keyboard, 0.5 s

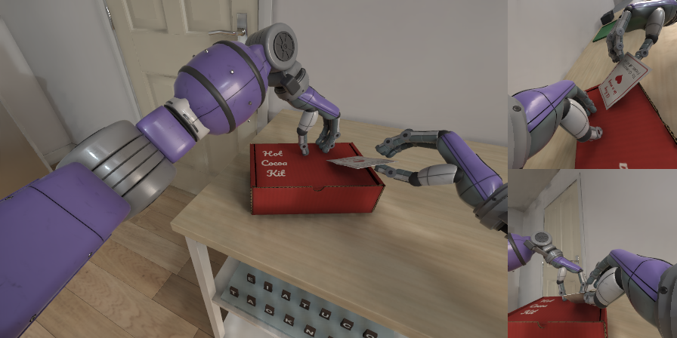R 223 210 314, -66 43 61, 21 -67 71, 17, tips 15 31 124, 21 63 125, 4 63 125, -13 63 121. L 136 254 420, 2 100 -4, -96 1 -29, 32, tips 15 -24 124, 21 -70 125, 4 -71 125, -13 -71 122. Base. Camera 1104, 0 60 80, 100 0 0

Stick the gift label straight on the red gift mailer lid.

R> d82 r21 w40 i3 q7 l19 x1 L> d2 f1 s33
